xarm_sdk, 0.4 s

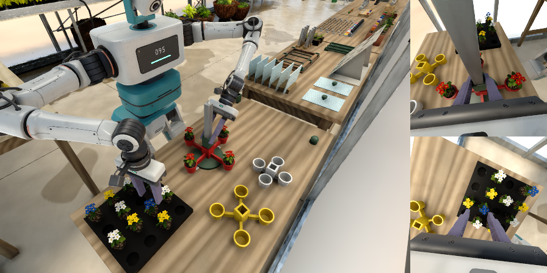R 440 -350 169, 0 0 -100, -97 -26 0, 53. L 390 -6 126, 0 -71 -71, -100 0 0, 35. Base. Camera 787 -501 749, -46 56 -69, 77 64 0
right.set_servo_cartesian([439.9, -349.7, 169.1, -179.9, -0.3, -75.1])
right.set_gripper_position(354)
left.set_servo_cartesian([390.2, -6.4, 125.9, -179.9, -45.0, -89.9])
left.set_gripper_position(232)
base.move(0.0, 0.0, 0.0)

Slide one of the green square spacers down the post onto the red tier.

right.set_servo_cartesian([440.0, -349.8, 169.5, -179.9, -0.3, -75.1])
left.set_servo_cartesian([390.7, -6.5, 120.5, -179.9, -45.0, -89.9])
left.set_gripper_position(359)
base.move(-0.2, 0.0, 0.0)
